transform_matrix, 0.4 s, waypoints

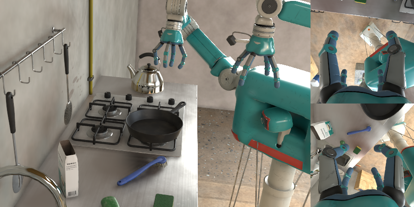R 310 -396 427, 22 12 -97, -45 89 1, 77, tips 0 -47 123, 44 0 123, 0 44 123, -44 0 123. L 354 -13 503, 0 0 -100, 0 -100 0, 126, tips 0 73 123, 73 0 123, 0 -73 123, -73 0 123. Camera 1352 511 879, -67 -62 -41, -70 71 7
right matrix: -0.863 -0.455 0.219 0.310 -0.438 0.891 0.123 -0.396 -0.251 0.010 -0.968 0.427; gripper: 0.077; thumb: 0.000 -0.047 0.123; index: 0.044 0.000 0.123; middle: 0.000 0.044 0.123; ring: -0.044 0.000 0.123
left matrix: 1.000 0.002 0.000 0.354 0.002 -1.000 -0.001 -0.013 0.000 0.001 -1.000 0.503; gripper: 0.126; thumb: 0.000 0.073 0.123; index: 0.073 0.000 0.123; middle: 0.000 -0.073 0.123; ring: -0.073 0.000 0.123

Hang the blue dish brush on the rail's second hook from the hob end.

right matrix: -0.673 -0.659 0.336 0.314 -0.635 0.748 0.193 -0.406 -0.378 -0.083 -0.922 0.369; gripper: 0.050; thumb: 0.000 -0.038 0.122; index: 0.034 0.000 0.122; middle: 0.000 0.034 0.122; ring: -0.034 0.000 0.122
left matrix: 1.000 0.002 0.000 0.355 0.002 -1.000 -0.001 -0.013 0.000 0.001 -1.000 0.503
